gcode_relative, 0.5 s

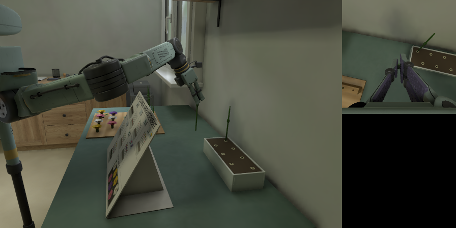R 880 116 236, 53 11 -84, 20 -98 0, 4. Base. Camera 565 -778 465, 20 93 -31, 98 -21 2

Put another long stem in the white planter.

G91 G1 X12.1 Y-103.1 Z-0.5 A0.1 B-0.1 C1.7 S0.0
